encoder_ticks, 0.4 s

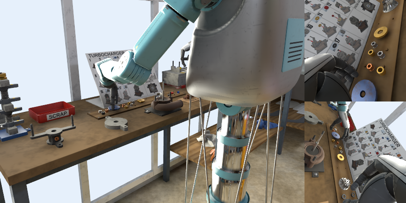R joints 19 46 -20 123 57 -76 -5, 404 -216 203, 0 0 -100, 71 70 0, 11, tips 15 29 124, 15 65 125, 6 44 75. L joints 33 19 -29 66 47 -55 -30, 542 178 37, -1 0 -100, -76 66 1, 74, tips 15 -3 125, 24 -91 126, 6 -92 125. Torso joints 455. Base. Camera -413 838 406, 69 -66 -30, -69 -72 0
2260,2567,1825,3444,2693,1182,1993,11,15,29,124,15,65,125,6,44,75,2428,2262,1715,2797,2584,1424,1709,74,15,-3,125,24,-91,126,6,-92,125,455,0,0,2048

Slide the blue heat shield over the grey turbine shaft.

2260,2567,1825,3444,2693,1182,1993,11,15,29,124,15,65,125,6,44,74,2429,2252,1713,2762,2591,1448,1686,66,15,-7,125,24,-87,126,6,-86,125,455,0,0,2048
